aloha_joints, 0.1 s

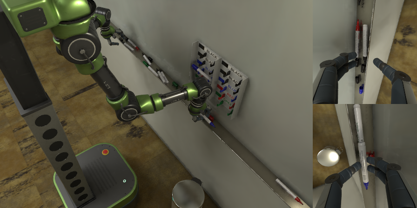R joints 16 12 83 -3 -106 -16, 567 -344 47, 48 0 -88, 88 -1 48, 11, tips 0 -16 145, 12 12 146, -12 12 147. L joints 32 8 88 -1 -98 -33, 533 455 63, 62 -1 -78, -78 1 -62, 38, tips 0 28 145, 12 -27 147, -12 -27 146. Torso joints 704. Base. Camera -124 -955 1153, 37 55 -75, 82 -57 -2
[0.567, 0.145, 1.543, -0.015, -1.710, -0.579, 0.30, 0.000, 0.028, 0.145, 0.012, -0.027, 0.147, -0.012, -0.027, 0.146, 0.274, 0.205, 1.448, -0.049, -1.844, -0.273, 0.08, 0.000, -0.016, 0.145, 0.012, 0.012, 0.146, -0.012, 0.012, 0.147, 0.704, 0.000, 0.000, 0.000]

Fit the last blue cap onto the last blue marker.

[0.566, 0.144, 1.545, -0.015, -1.711, -0.578, 0.30, 0.000, 0.028, 0.145, 0.012, -0.027, 0.147, -0.012, -0.027, 0.146, 0.275, 0.206, 1.447, -0.049, -1.843, -0.274, 0.00, 0.000, -0.009, 0.142, 0.012, 0.005, 0.144, -0.012, 0.006, 0.144, 0.704, -0.001, 0.051, -0.001]
